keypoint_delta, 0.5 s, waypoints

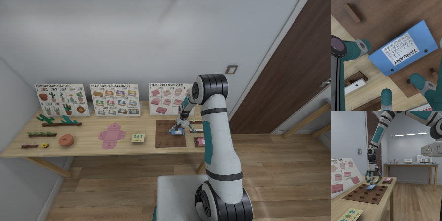R 132 870 559, 1 100 0, -3 0 100, 76, tips 0 -46 147, 111 -36 131, 27 37 147, -28 38 147, -105 -35 136. Base. Camera 936, 0 75 66, 100 0 0

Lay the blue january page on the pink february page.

R474512511498500496497500505t500500500i503499497m500500500r499500500l495499496 B500500500
